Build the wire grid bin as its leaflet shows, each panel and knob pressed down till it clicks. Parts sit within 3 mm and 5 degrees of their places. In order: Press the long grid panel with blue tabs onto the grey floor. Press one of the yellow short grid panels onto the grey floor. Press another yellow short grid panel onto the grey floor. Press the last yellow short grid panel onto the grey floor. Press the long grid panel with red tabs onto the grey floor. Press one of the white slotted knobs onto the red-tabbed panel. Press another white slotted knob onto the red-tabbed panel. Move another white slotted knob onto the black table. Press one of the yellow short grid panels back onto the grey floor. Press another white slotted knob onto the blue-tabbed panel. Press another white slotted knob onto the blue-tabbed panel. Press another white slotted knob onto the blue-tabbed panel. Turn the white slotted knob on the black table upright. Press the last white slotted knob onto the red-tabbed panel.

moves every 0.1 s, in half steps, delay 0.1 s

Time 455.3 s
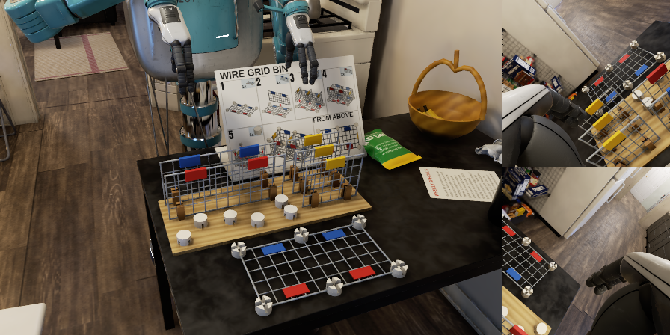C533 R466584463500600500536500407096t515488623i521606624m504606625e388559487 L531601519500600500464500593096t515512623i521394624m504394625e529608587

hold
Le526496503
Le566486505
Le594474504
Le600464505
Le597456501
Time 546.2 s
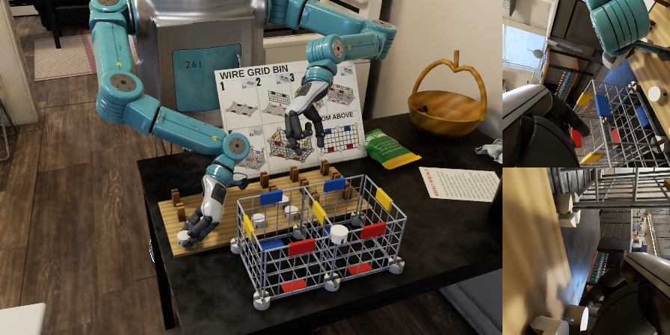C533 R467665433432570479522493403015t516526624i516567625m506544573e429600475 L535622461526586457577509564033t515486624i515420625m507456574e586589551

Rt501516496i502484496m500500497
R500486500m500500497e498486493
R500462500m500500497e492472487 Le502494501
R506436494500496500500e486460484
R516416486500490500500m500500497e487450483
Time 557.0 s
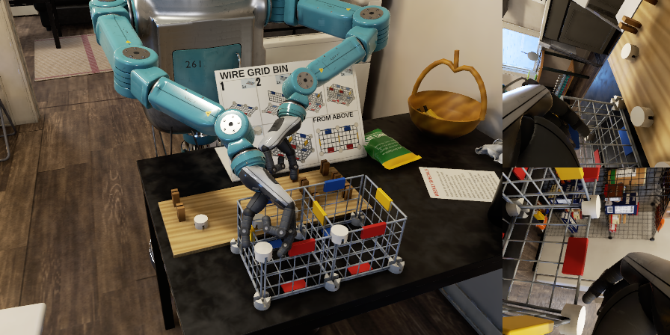C533 R509633394477571433592494462033t515513624i515580625m506543574e439585474 L518643454526586457578508563033t515486624i515420625m507456574e577580535

R466444547524496492500 L449564482
R456458563532496488500e407464475 L464548487500502500500
R451472571536494488500e407472481 L483526494
R451480571538492490500e414482490 L494510498
R451488571538492490500e421492495 L500502500
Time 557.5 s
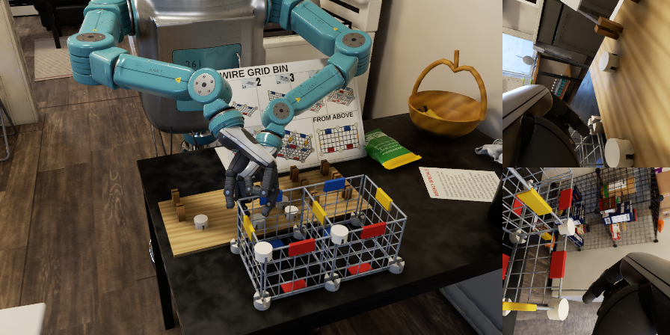C533 R501620407486585449593494464033t515513624i515580625m506543574e419575468 L507657450524586456579509561033t515486624i515420625m507456574e567592528

R451492570538494490500e428496499
R451498570539494491500e431500503
R451502570539492493500
R451506570539492493500
R455508565536492494500
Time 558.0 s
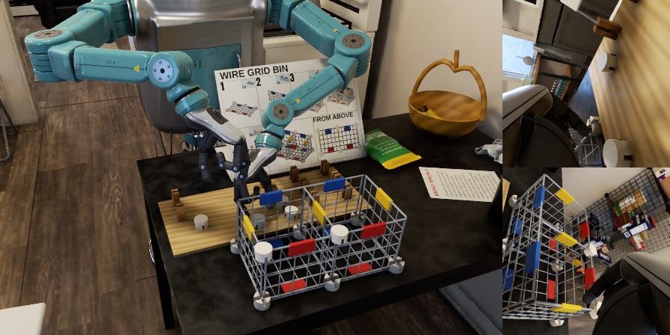C533 R488619426496597478595497469033t515513624i515580625m506543574e400575468 L506658450524586456579509561033t515486624i515420625m507456574e567593528

R464512553531494496500
R476516538522496497500
R486514521513498498500
hold
hold
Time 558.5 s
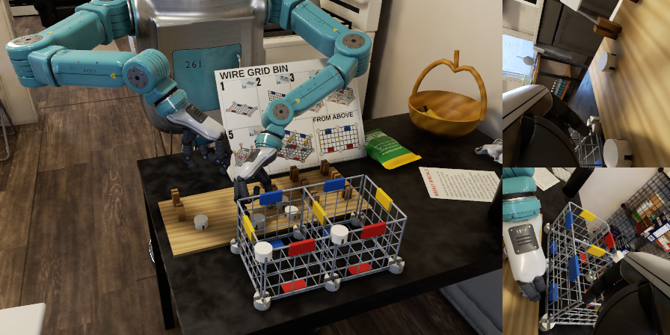C533 R480622439500600500596500474033t515513624i515580625m506543574e390578470 L506658450524586456579509561033t515486624i515420625m507456574e567593528

R500500500
hold
L500504500t500495500i500505500
L500512500
L500520500498498499500i500505500
L500524500t500496500i500505500
